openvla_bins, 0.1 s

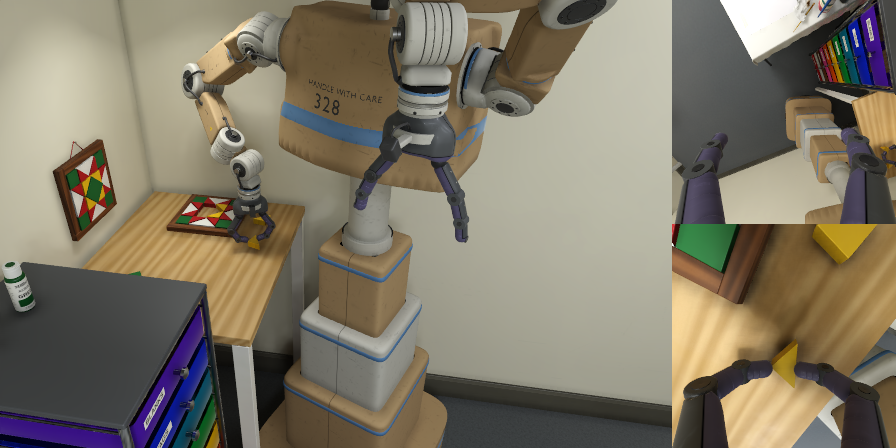R -232 49 1461, -2 85 53, 96 -14 26, 21, tips 0 -20 130, 0 18 130. L 99 -11 704, -2 85 53, -86 -29 43, 126, tips 0 75 146, 0 -74 147. Base. Camera 840, 3 -85 -53

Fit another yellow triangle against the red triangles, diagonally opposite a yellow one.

123 118 128 128 136 133 13 128 128 128 128 128 128 128 128 128 128 128 128 255 128 128 128 128 128 128 128 128 128
